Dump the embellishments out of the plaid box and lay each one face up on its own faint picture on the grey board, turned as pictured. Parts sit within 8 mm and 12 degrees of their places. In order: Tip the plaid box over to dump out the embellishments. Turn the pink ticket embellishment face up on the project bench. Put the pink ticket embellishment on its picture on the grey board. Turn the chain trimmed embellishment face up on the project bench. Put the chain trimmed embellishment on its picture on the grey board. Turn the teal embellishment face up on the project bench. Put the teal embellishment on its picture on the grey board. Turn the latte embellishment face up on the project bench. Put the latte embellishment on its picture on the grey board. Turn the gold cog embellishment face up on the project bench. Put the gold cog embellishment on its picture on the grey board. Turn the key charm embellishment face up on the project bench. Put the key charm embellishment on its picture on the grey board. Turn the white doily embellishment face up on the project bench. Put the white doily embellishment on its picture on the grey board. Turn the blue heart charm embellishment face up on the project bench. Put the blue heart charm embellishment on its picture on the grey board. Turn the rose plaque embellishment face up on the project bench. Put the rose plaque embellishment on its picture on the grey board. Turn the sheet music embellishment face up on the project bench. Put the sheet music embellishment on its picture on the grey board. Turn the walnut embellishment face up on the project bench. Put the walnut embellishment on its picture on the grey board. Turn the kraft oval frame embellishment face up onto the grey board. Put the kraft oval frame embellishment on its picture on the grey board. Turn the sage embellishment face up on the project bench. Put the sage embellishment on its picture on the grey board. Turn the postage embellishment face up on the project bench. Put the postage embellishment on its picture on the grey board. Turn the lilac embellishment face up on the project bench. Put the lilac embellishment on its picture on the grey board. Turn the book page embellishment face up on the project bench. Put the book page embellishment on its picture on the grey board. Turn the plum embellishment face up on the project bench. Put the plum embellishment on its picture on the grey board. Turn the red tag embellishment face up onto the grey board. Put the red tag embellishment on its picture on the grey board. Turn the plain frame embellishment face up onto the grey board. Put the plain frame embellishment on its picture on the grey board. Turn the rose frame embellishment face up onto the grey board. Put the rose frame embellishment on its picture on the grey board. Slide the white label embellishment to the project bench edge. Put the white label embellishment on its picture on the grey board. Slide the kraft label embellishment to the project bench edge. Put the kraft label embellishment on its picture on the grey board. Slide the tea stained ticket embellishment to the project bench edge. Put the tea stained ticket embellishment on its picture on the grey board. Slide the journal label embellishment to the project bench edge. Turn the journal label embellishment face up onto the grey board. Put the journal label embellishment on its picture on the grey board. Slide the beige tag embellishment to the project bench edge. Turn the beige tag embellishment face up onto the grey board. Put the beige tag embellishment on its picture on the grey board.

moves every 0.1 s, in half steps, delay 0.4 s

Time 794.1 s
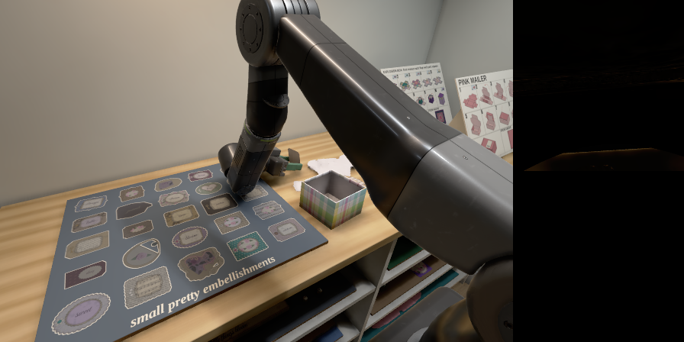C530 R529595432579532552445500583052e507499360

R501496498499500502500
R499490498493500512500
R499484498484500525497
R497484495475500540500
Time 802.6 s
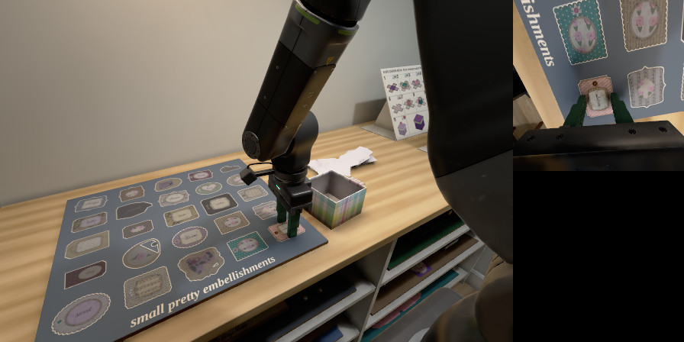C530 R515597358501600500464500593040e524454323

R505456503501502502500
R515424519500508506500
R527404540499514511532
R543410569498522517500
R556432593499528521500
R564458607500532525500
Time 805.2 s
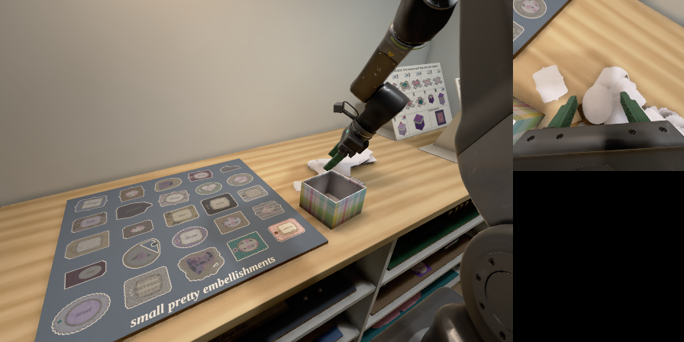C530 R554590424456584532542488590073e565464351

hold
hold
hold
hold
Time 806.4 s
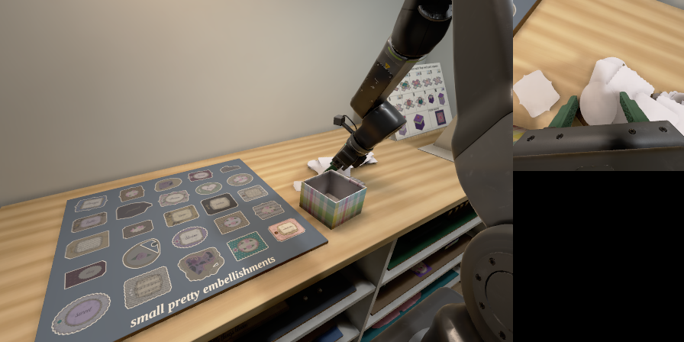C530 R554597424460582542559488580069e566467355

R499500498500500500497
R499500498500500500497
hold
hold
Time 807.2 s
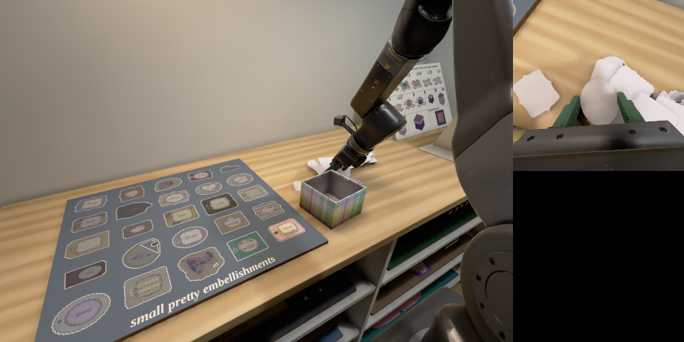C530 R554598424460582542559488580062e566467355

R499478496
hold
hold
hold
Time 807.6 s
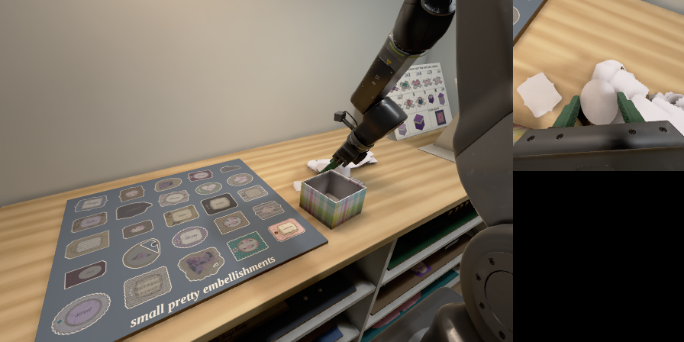C530 R554594424460582542559488580062e566465353

R498480499497496497500
R492464502494490491500
R478460504486478477500
R467466509476466463500
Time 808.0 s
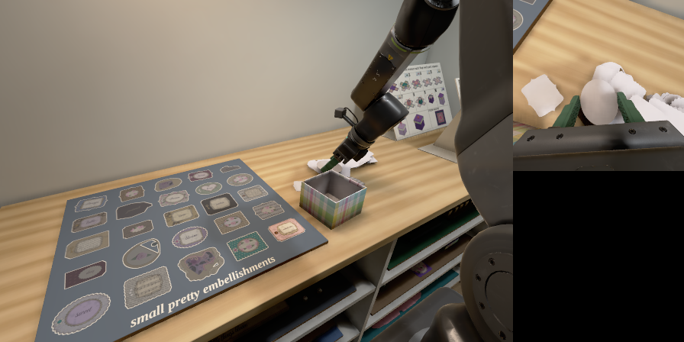C530 R554592424460582542559488580062e565464351

R464476514475462453500
R467488515478460448500
R464492514484458446500
R466496511487460445500
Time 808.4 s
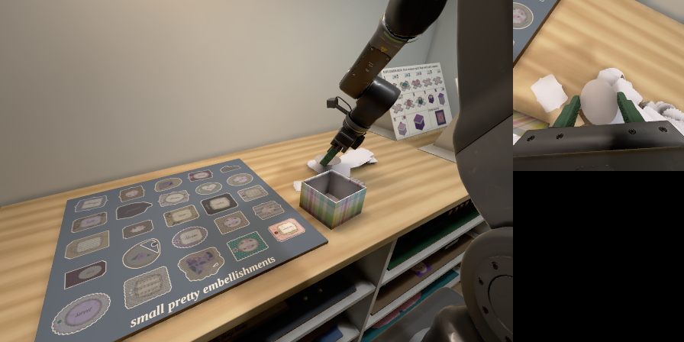C530 R551585425466589529547489588062e561461348

R466496511491460444500
R468496511497460443500
R468496511503460443500
R468496513508460444500
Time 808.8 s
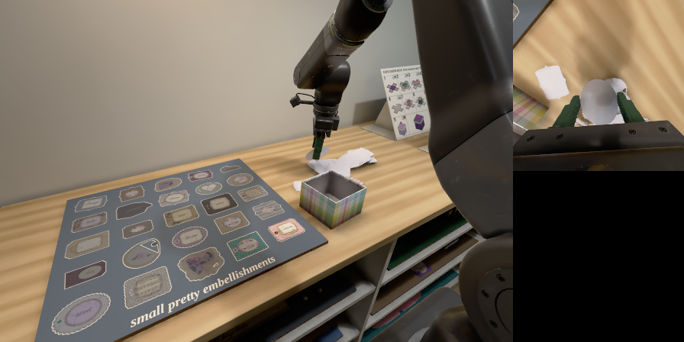C530 R543583429499600509514492599062e547465351

R470498512512460443500
R472498510516462444500
R470496512521462447500
R470498512523460448500
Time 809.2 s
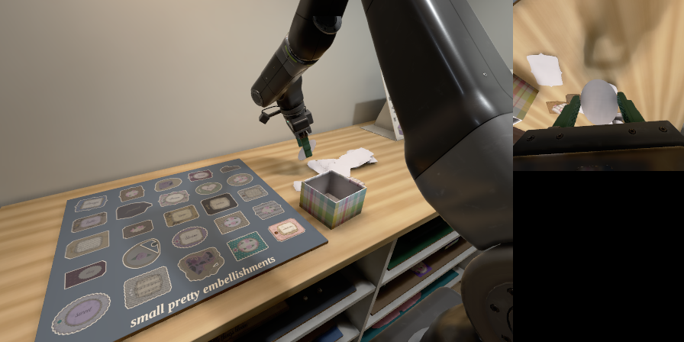C530 R536582431538591513480494598062e531472353

R470502512528460449500
R473508514533460452500
R476526511531464463500
R481542507524472473500
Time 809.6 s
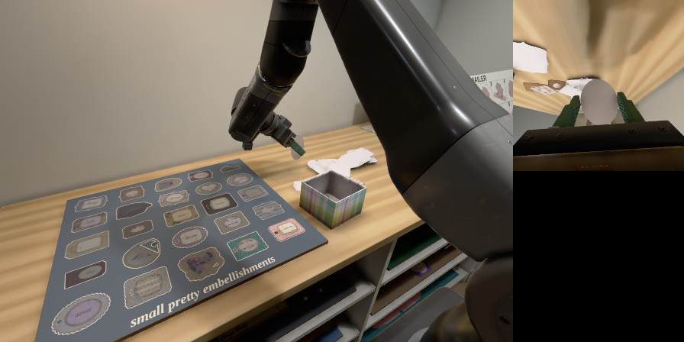C530 R528582434566561543447498585062e516480353

R488540501514484484500
R493528496505496495516
hold
R501502498
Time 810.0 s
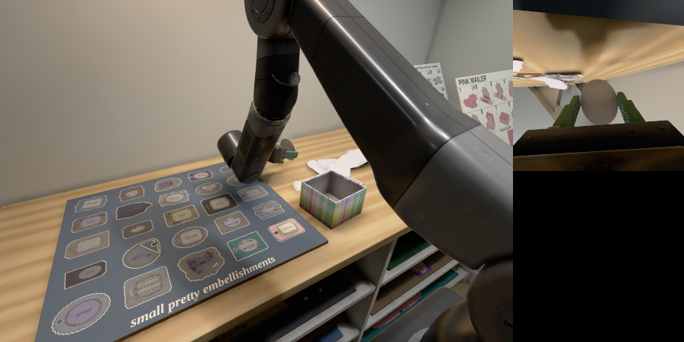C530 R522588437565529570426500568062e510492358

hold
hold
hold
R499496498499500502500
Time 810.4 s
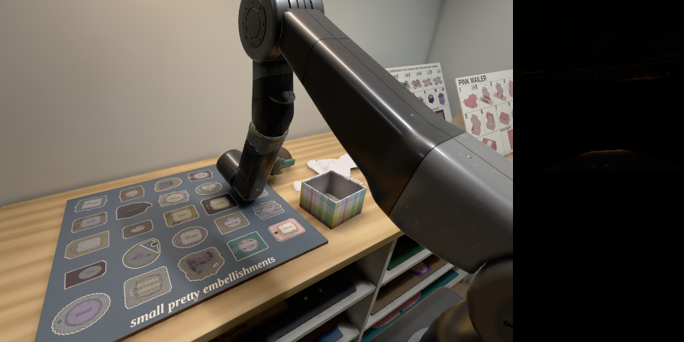C530 R521592436564526572425500566072e508496360

R499488498489500511500
R501482498475500523497
R500488494463502533496
R495498491455504539500
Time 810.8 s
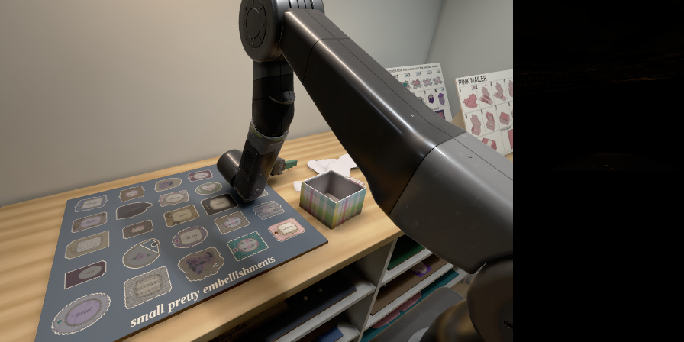C530 R521592436564527572425500566078e509496360

R491504490452506544500
R491508488452510546500
R493510488455512547500
R493510488455514547500
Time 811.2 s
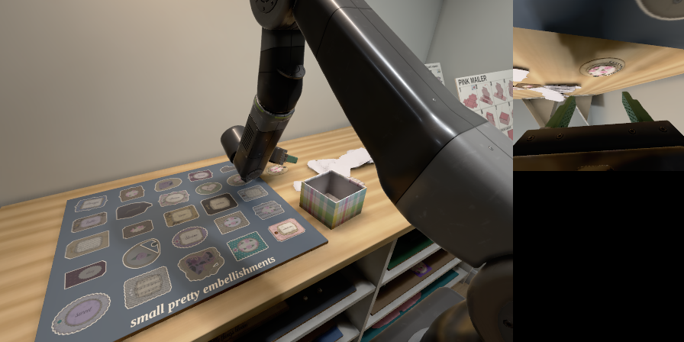C530 R521590436557553563426501567078e513486355

R492512486455516549497
R490512486457518549500
R491510490466516542497
R494508491474512534500
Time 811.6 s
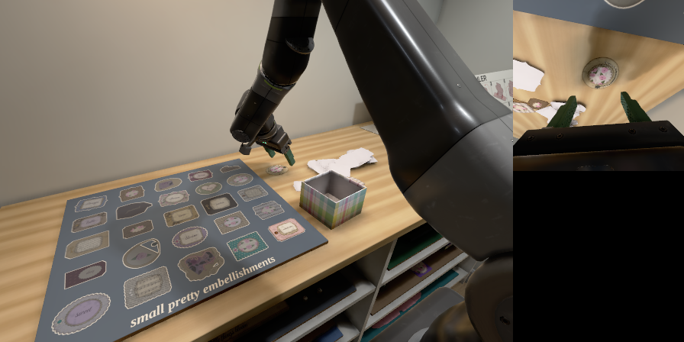C530 R519592433532590530432500573074e521477352

R498504492485508521497
hold
R499500496498500501497
R499500496
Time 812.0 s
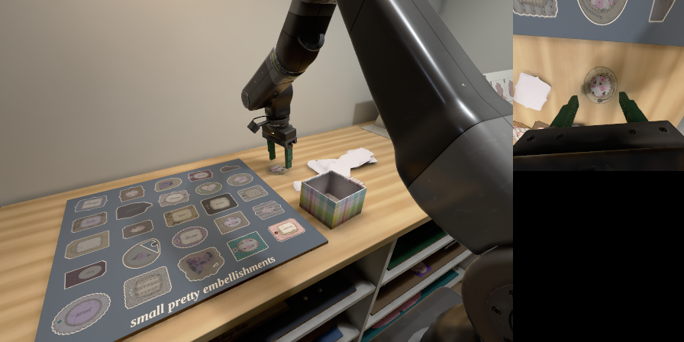C530 R517594432506600505440500580068e527478357

R501498498500500500497
R499498498
R493506498500508500500
R487512499500514500500
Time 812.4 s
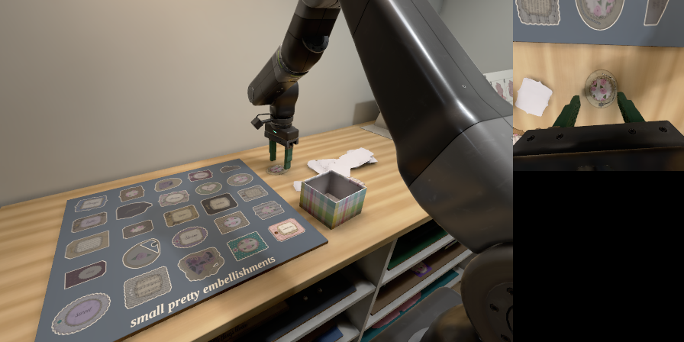C530 R517595431500600500442500581062e529479359

R487518499500512500500
R491522498500510500500
R496518499
R499508498
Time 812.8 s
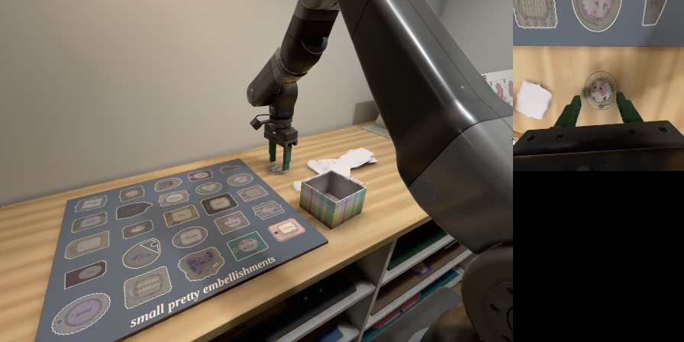C530 R516596431500600500445500584059e529480359

R499502498
hold
R499500498500500500497
hold
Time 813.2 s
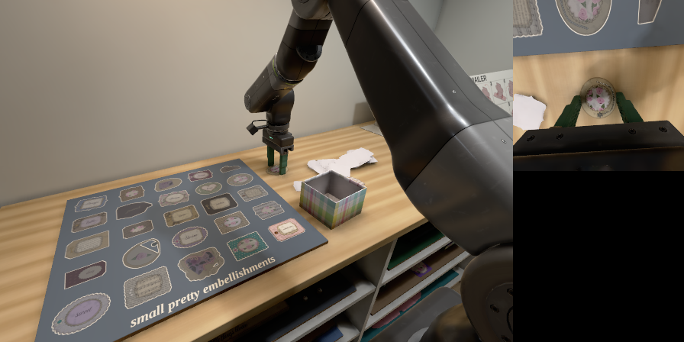C530 R514600432500600500450500587059e527483361

hold
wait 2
R501500498500500500497
hold
R499500498500500500497
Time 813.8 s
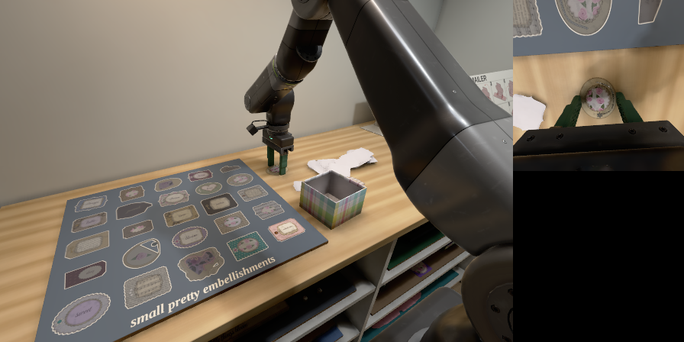C530 R514600431500600500450500587056e527483361

hold
R499500498500500500497
hold
R501502498500500500497
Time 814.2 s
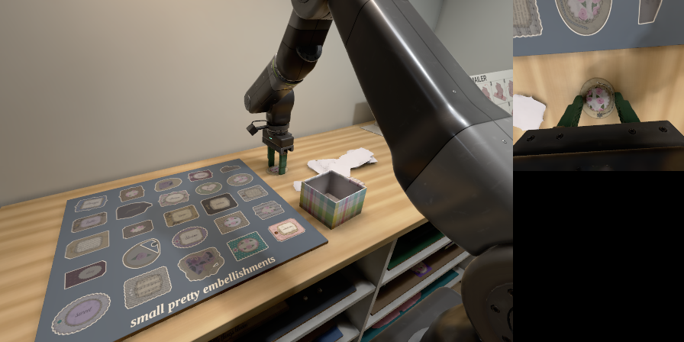C530 R514600431500600500450500587050e527483361

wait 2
R501498498
R501490498
R499480498
R500472500
R500474500
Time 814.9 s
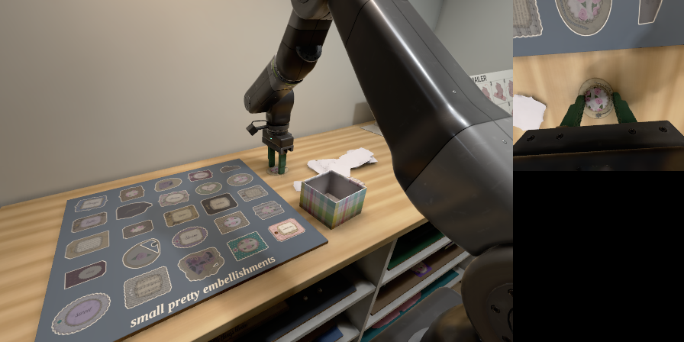C530 R514600431500600500450500587047e527483361

R501484498
hold
hold
hold
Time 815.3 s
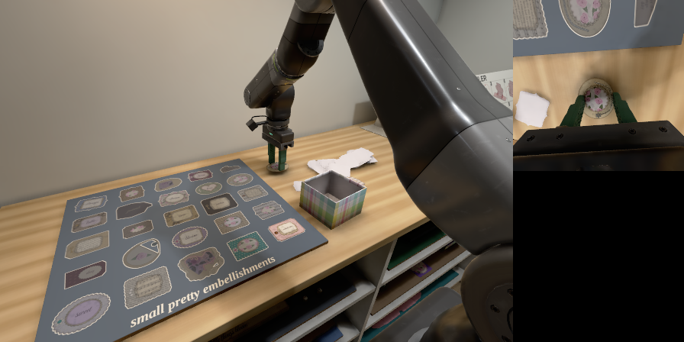C530 R514595432500600500450500587047e528480359

R495488497500512500500
R490480492500528500500
R482478486500556500500
R476480481500580500500
R472486479500592500500
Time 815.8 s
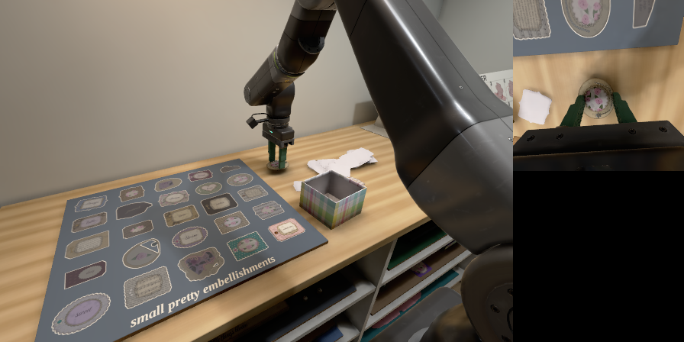C530 R514595431500600500450500587047e528480359

R472490479500596500500
R472492479500596500500
R472494479500596500500
R469496477500596500500
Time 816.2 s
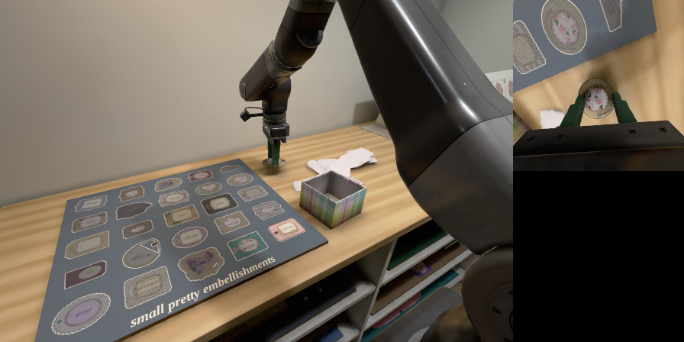C530 R510590429500600500489500599047e527477356

R470496479500596500500
R470496479498596501500
R472496479498596501500
R472496479500596500500
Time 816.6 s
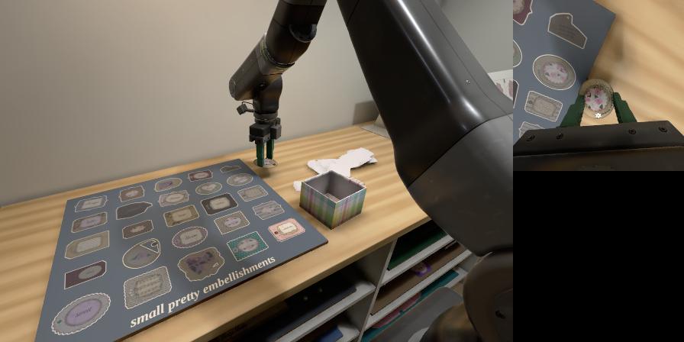C530 R504589425500600500559500581047e523475352

R472498479500596500500
R472500479500596500500
R470504479500596500500
R470510479500594500500
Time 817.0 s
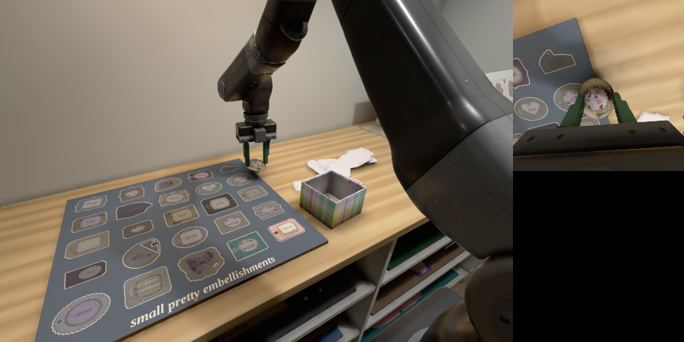C530 R496588420500600499599500511047e519474349

R474518480500588500500
R482530486502562501500
R492538492502534501500
R499528496500514500500
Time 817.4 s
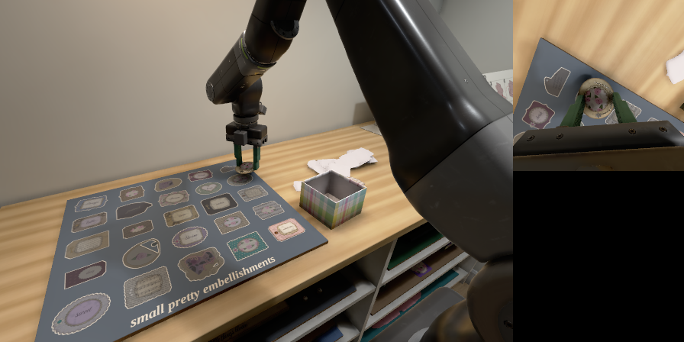C530 R490589416500600499586500449047e517474347

R500514500500504500508
R502504499500500500500
R501500498
hold
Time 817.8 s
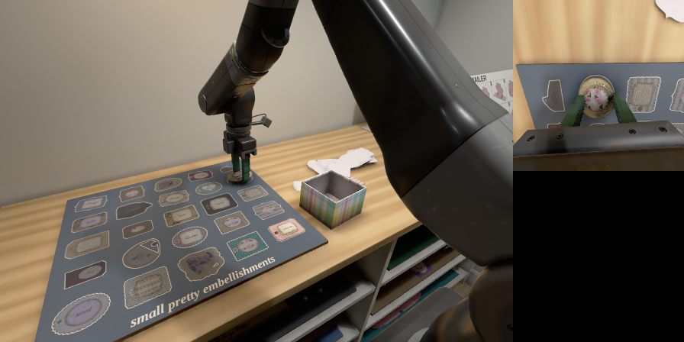C530 R486595413500600500553500415047e513477347

hold
hold
R502490499
R502480499
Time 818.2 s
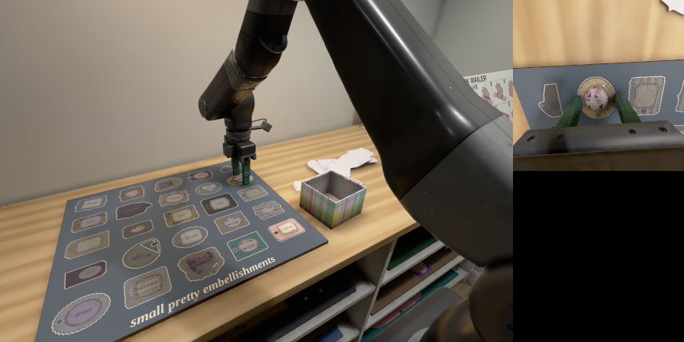C530 R486597413500600500551500414055e512478348

R501476498
R499478498
R499486498
R502494499
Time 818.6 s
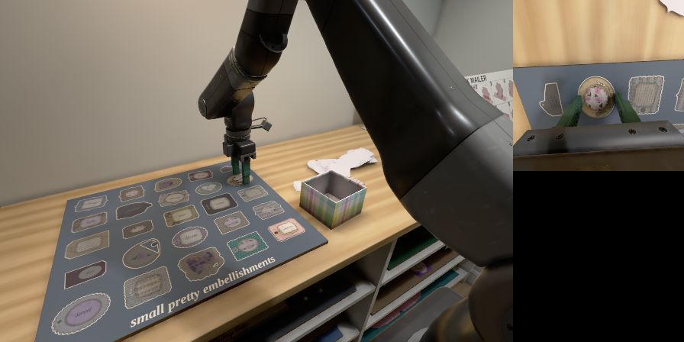C530 R486596413500600500551500414055e513477348

hold
hold
hold
B500491500
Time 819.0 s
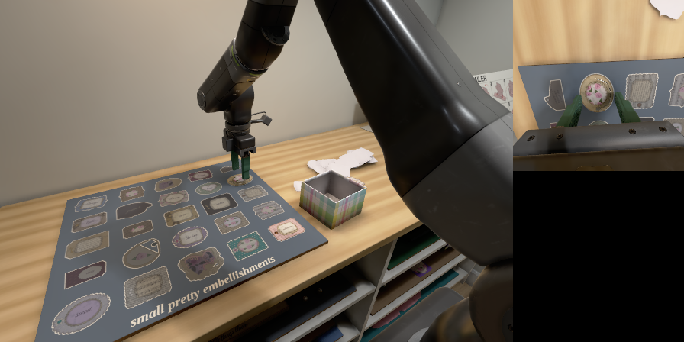C530 R486593413500600500551500414055e514475346

B500478500
B499469500
B499471500
B500484500
hold
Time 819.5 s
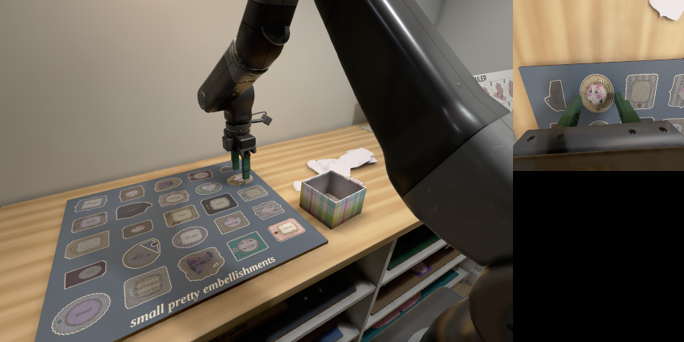C530 R487593414500600500551500414055e517475348

hold
hold
hold
hold
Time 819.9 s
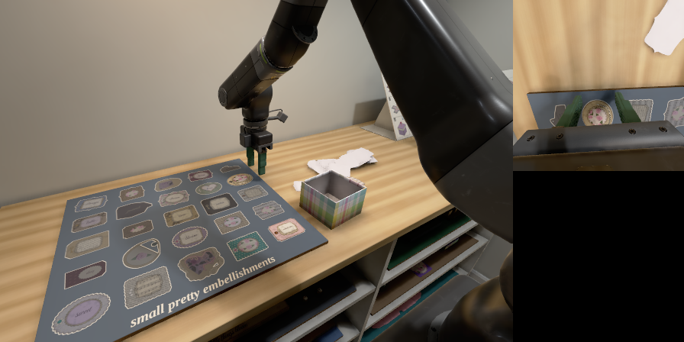C530 R498592419500600500551500414055e525475352

hold
hold
R508488500500488500500
R519478501501472498526
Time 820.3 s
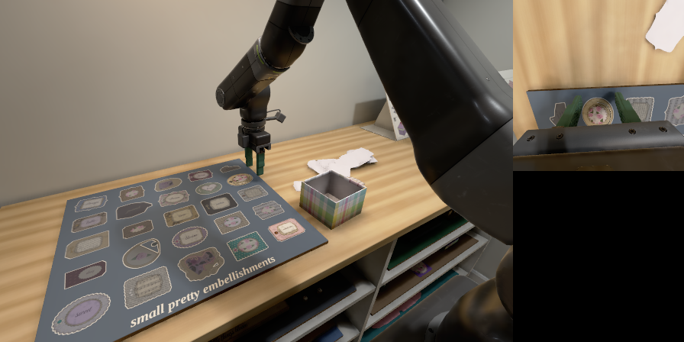C530 R496593418500600500551500414055e524475352

R536474503503446495500
R549476506505420495500
R558482507505408495500
R560486507507404496500
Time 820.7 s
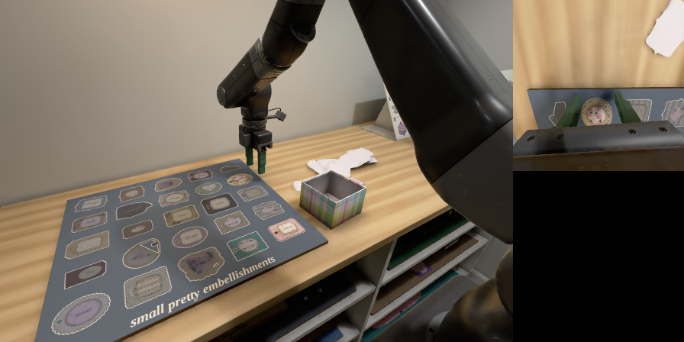C530 R497591419500600500557500418055e525475352

R562490508508404498500
R560490507508404498500
R560490507508402498500
R560490507508402500500
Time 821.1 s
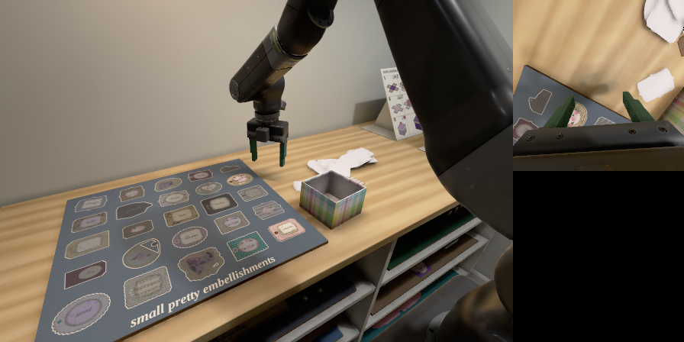C530 R510587420502600506597499474081e532468350

R560492507509402502500
R560492507507402504500
R558492507505404505500
R558492507505406505500
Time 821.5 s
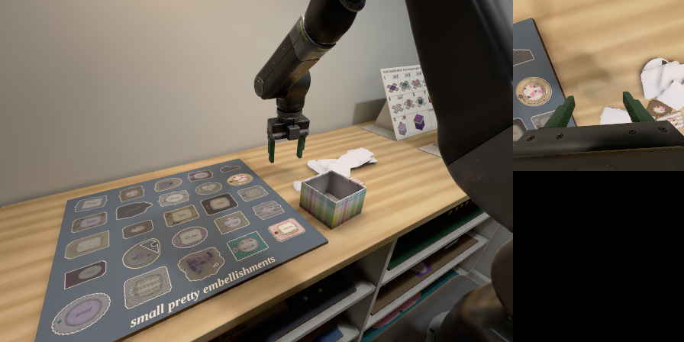C530 R523585422496599512588498547081e541464349

R558492507504404507500
R559492505502402508500
R560492507502402508500
R558494507500402508500
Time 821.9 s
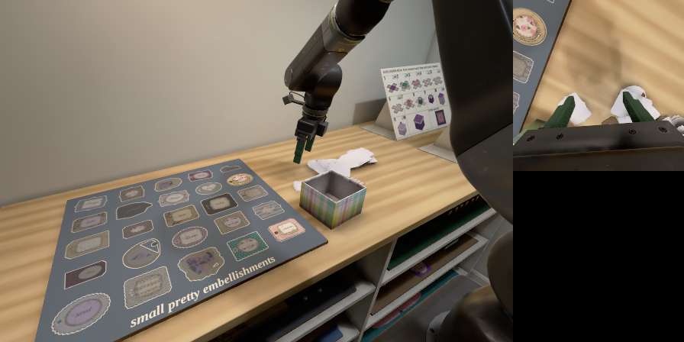C530 R535583424485598510543497590081e549462350

R557498505498402509500
R557502505498402507500
R557510505497404505500
R553518506495412505500
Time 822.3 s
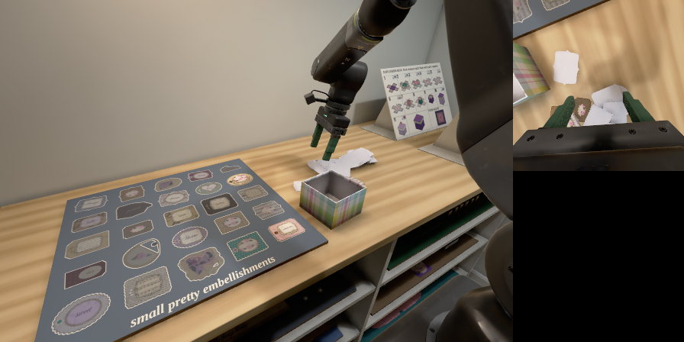C530 R550582426476597494461496592081e560466358

R538526504497438503500
R520528499498466501500
R505518497500486500500
R501506498500496500500
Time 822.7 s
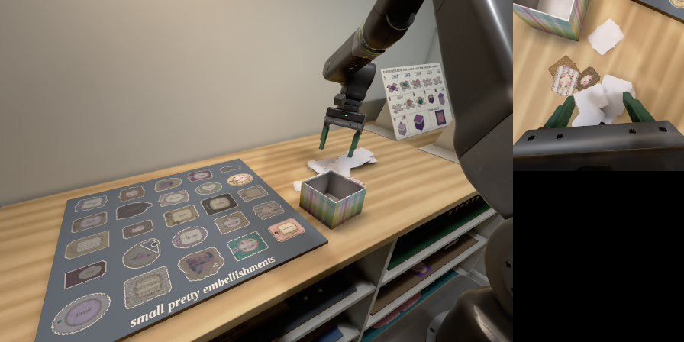C530 R561584428481595477414495551081e564472365

hold
R499498498
hold
hold
